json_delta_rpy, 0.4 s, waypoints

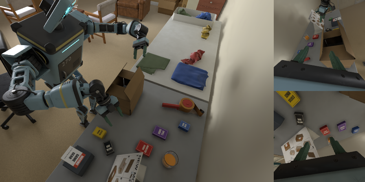R 645 -314 240, 47 -15 -87, 37 93 4, 68. L 602 141 333, 26 -85 -46, -84 4 -54, 70. Base. Camera 860 -591 905, -21 59 -78, 93 37 3

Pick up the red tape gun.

{"right": {"position": {"x": 3.4, "y": -4.0, "z": -18.2}, "rotation": {"roll": -1.3, "pitch": -0.3, "yaw": 5.5}}, "left": {"position": {"x": 0.5, "y": 0.3, "z": 2.7}}}
